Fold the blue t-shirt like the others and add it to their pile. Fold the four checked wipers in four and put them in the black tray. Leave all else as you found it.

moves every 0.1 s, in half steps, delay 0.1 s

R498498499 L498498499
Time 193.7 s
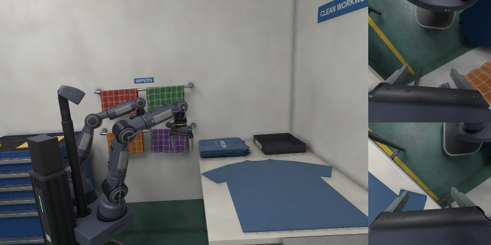C512 R491609569500600500421500562110e424570532 L425610648500600500421500562110e352574631

hold
L498500500
Re500494500 Le496492501
R496500501
Re497486497 Le494484501
Re498482499 Le494480501
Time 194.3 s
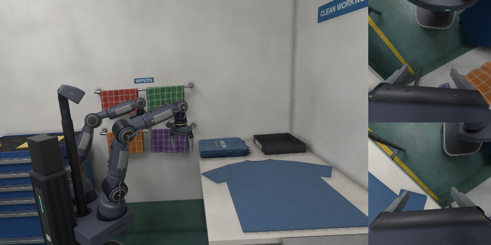C512 R490609569500600500421500562110e424568531 L425611648500600500421500562110e352572631

Re498478499 Le492476502
Re497478497 L496500499e492476502
Re497476497 Le492474502
Re498472499 Le494472501
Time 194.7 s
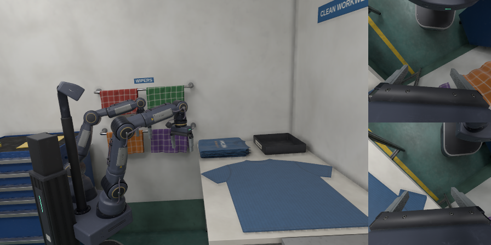C512 R490609569500600500421500562110e423563531 L425611648500600500421500562110e350566631

Re498470499 L498500500e494468501
Re498468499 Le494466501
Re498466499 Le495464503
Re498464499 Le497464503
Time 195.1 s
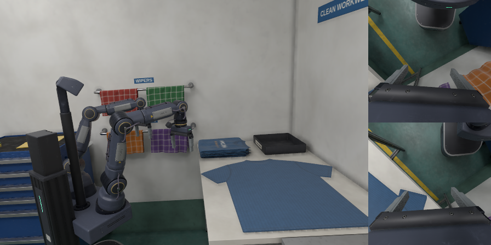C512 R490609569500600500421500562110e423558530 L425611648500600500421500562110e349561631

Re500462500 Le497460503
Re500458500 Le497458503
Re502458500 Le499458502
Re502458501 Le500458502
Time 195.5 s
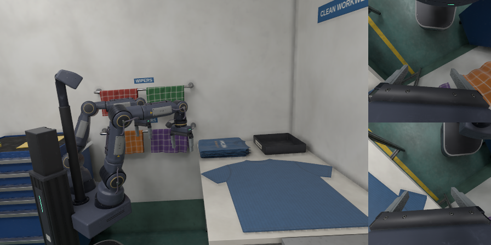C512 R490609569500600500421500562110e422547530 L425611648500600500421500562110e349551632

Re503458503 Le501460504
Re503460503 Le501460504
Re505460503 Le503462503
Re507460502 Le505462503
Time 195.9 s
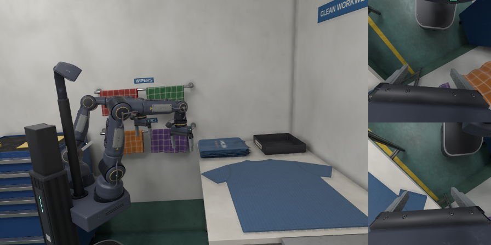C512 R490609569500600500421500562110e423538531 L425611648500600500421500562110e349542633

Re507460504 Le505462505
Re508460506 Le507462504
R498498500e508460506 Le507462504
Re510460506 Le509462504
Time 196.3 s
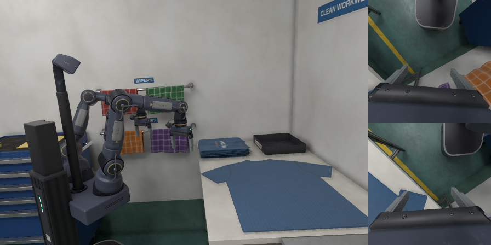C512 R490609569500600500421500562110e425530532 L425611648500600500421500562110e351534634

Re510460508 Le509464504
Re510462508 Le509466504
Re512462507 Le511466503
Re514462507 Le512464505
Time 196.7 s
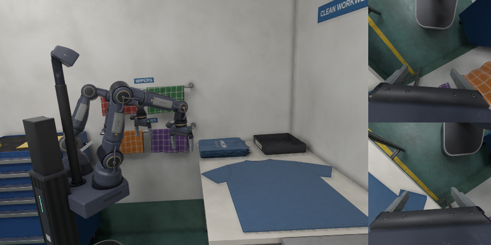C512 R491609569500600500421500562110e427521533 L425611648500600500421500562110e353526634

Re515462509 Le514466505
Re515464509 Le514468505
Re515464511 Le514468505
Re515464511 Le514468505
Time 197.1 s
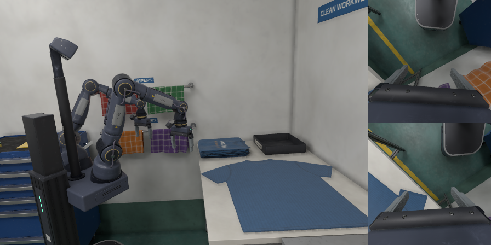C512 R491609569500600500421500562110e430513535 L425611648500600500421500562110e356519635

R496496501e517466510 Le516468504
Re519464510 Le516468504
Re519466512 Le517470504
Re517472510 Le514474505
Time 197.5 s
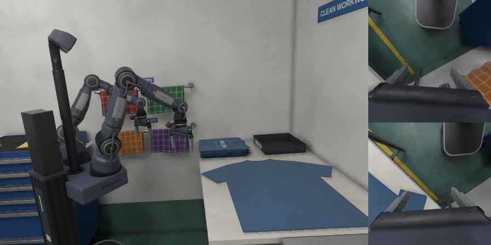C512 R490609569500600500421500562110e433508537 L425611648500600500421500562110e358514636

Re515478509 Le511482503
R498496499e512482507 L498496499e509484504
Re510484506 Le509486502
Re510486506 Le507488502
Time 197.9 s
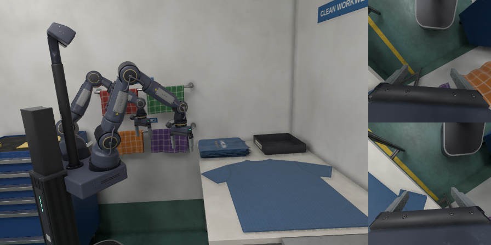C512 R491609569500600500421500562110e437501539 L425611648500600500421500562110e361508637

hold
R498496500e507492504 Le504492501
Re505492503
hold
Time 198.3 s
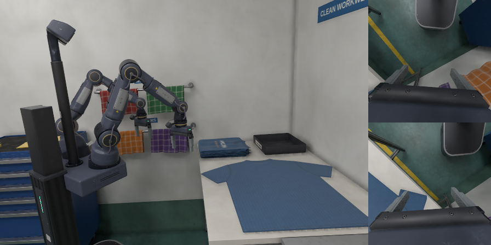C512 R491609569500600500421500562110e438500540 L425611648500600500421500562110e362507637

hold
hold
hold
B502498496
B508492485
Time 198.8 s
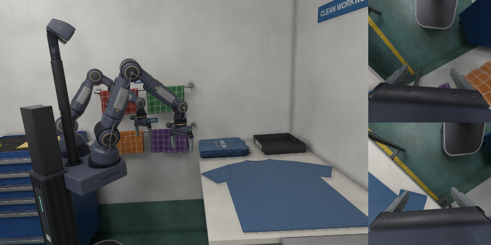C512 R491609569500600500421500562110e438500539 L425611648500600500421500562110e363507637

B517485470
B524477456
B530470444
B534466435
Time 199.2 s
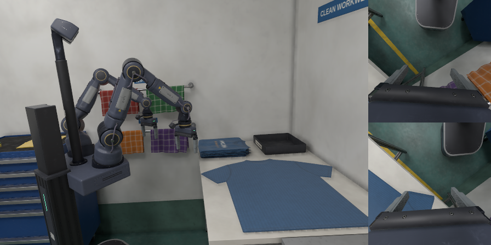C512 R498609559500600500427500568110e444500534 L440611643500600500427500568110e377507637

B538463429
B538461428
B538461428
B536464431
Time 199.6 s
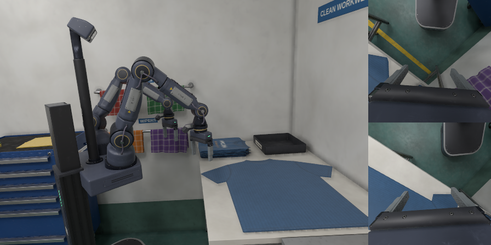C512 R518609527500600500444500583110e460500512 L481611622500600500444500583110e421507629

B532468438
B527473449
B520481464
B512489478
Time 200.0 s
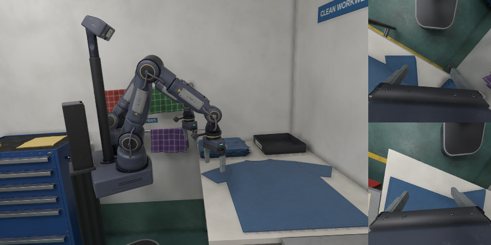C512 R527609502500600500458500591110e466499500 L504611602499600500458500591110e442506621

B505496491
hold
hold
R500500500
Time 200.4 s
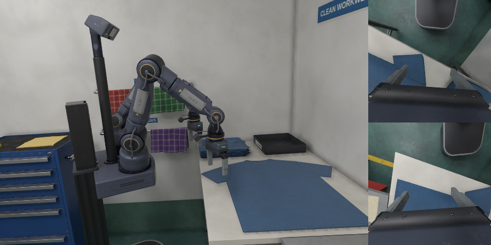C512 R528609496500600500461500592110e467499496 L509610597500600500462500592110e449506618

hold
hold
hold
B501499498
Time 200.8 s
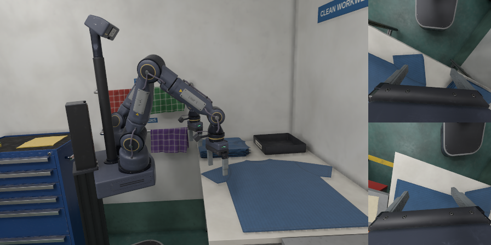C512 R528609496500600500461500592110e468500496 L510611597500600500461500592110e449507618

B506496489
B514489474
B522482459
B530476446
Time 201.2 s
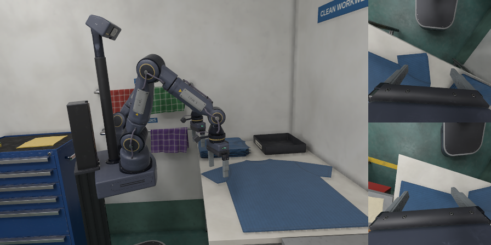C512 R529608486500600500468500595110e470500490 L518610588500600500468500595110e459507613

B534472436
B536471432
B536470431
B534472435
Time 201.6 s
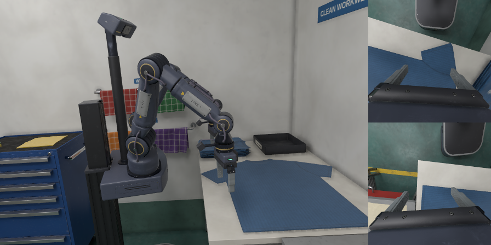C512 R531609456500600500487500599110e472500472 L540611558500600500487500599110e487507594

B531475441
B525480452
B518486466
B509493483
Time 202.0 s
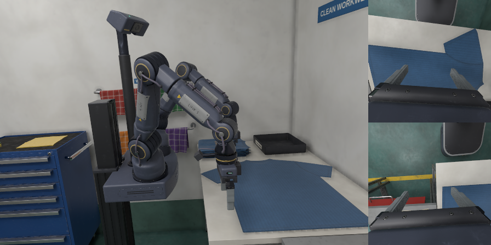C512 R528609436500600500501500600110e472499461 L551611536500600500501500600110e501506581

hold
hold
hold
hold
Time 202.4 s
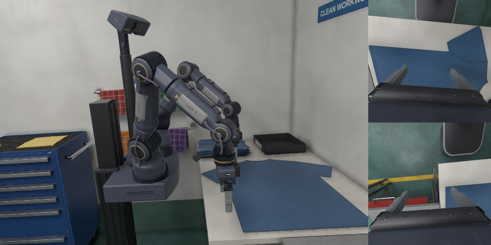C512 R526609434500600500503500600110e472499458 L551610533500600500503500600110e505506577

hold
hold
R510498514500486500495 L488500524500508500495
R521500526500474500491 L477502545500516500491
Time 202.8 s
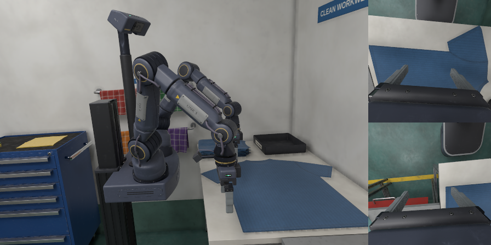C512 R528609434500600500499500600110e472500458 L551611534500600500505500600110e504506578

R527504532500468500500 L473504556500520500500
R524506529500468500486 L475506554500522500492
R524510529500466500500 L474508550500522500500
R523512527500468498496 L475510548500520500495
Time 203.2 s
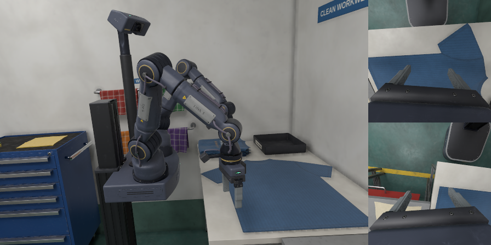C512 R533610440500600500478500598096e475501458 L546612544500600500519500598097e502503585

R523514525500468498500 L477512547500520500500
R521516526500468500495 L477516547500520500495
R521518524500468500500 L477518545500520500500
R521520524500468500495 L478520543500520500496
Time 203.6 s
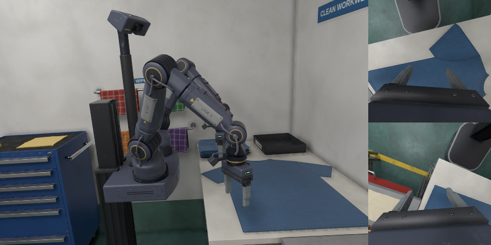C512 R539614446500600500452500588087e481503457 L541616555500600500535500594087e500501593

R520522522500468500500 L478522543500520500500
R520524522500468498496 L479522540500520500495
R518526520500468498500 L481524538500520500500
R516526521500468500495 L481526538500520500496
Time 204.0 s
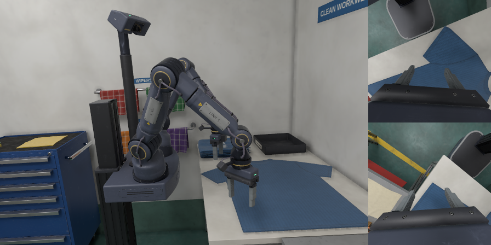C512 R543620450500600500432500574078e487506455 L537621564500600500549500587078e500501598

R517528518500468500500 L479528538500520500500
R515530517500468500496 L481528538500520500495
R515532517500468498500 L482530536500520500500
R515532517500468498495 L484530533500520498495
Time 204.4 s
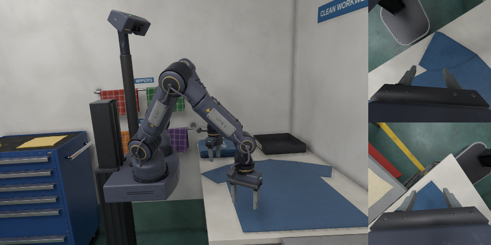C512 R546626453499600500418499558069e492510454 L533627571500600500560500580069e501502600

R514534515500468500500 L482532534500520498500
R514534513500468500495 L483532531500520500496
R512534513500468500500 L483534531500520500500
R511536512500468498496 L485536529500520500495
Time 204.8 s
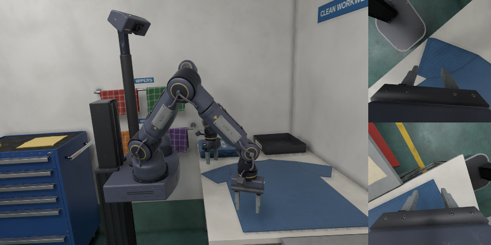C512 R550635456499600500406499533059e500516453 L530635578500600499573500568060e506505603

R511542512500468498500 L486542526502520500500
R509550510500468500495 L486550526502520500496
R510558508500468500500 L488558524500522500500
R508556508500472500500 L488558519500520500500
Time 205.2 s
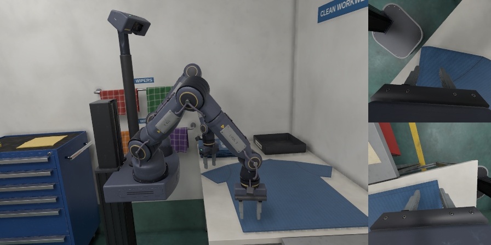C512 R552644458500600500401500513050e505521451 L527644583500600500582500558051e511509601

R503536505500482500500 L491536513500512500500
R499512502 L495512505
hold
hold
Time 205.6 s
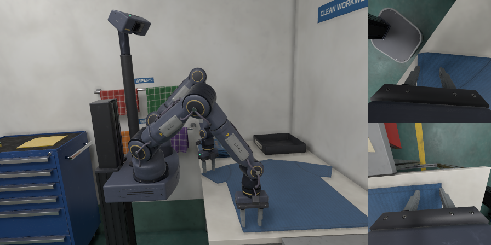C512 R553651459500600500400500502050e510527450 L526651585500600500586500551051e517515597

hold
hold
R498496500
hold
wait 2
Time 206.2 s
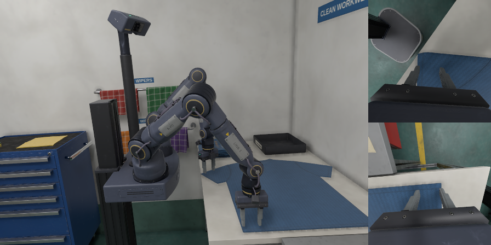C512 R553650459500600500400500502050e509527450 L526650585500600500586500552051e517515597

R499502502 L498504500
R499512502 L498512500
R498518500 L498518500
R498520499 L498520500
R498516500 L499516502
